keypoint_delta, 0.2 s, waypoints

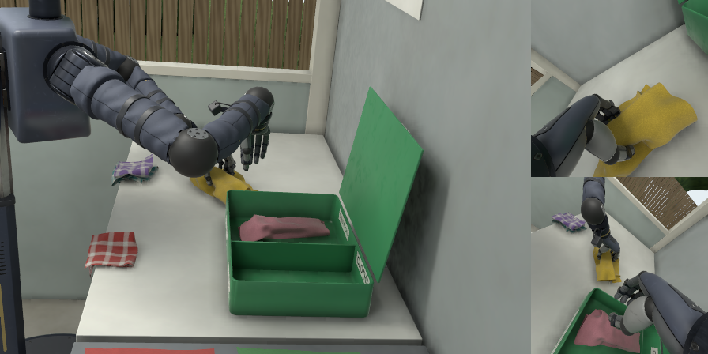R -1 630 1561, 0 100 0, -4 0 100, 26, tips 15 26 124, 21 67 125, 4 67 125, -12 67 122, -28 69 109. L -74 788 1814, 15 98 9, -84 17 -51, 48, tips 17 -10 124, 21 -74 125, 4 -73 125, -12 -71 122, -27 -69 109. Base. Camera 832, 3 39 92, 100 -8 0

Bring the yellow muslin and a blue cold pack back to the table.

R500500500499501505500501496t500500500i500500500m500499500r500500500l500500500 L493508496504496502480505487t499474496i501513497m500507498r500503500l500501500 B500500500
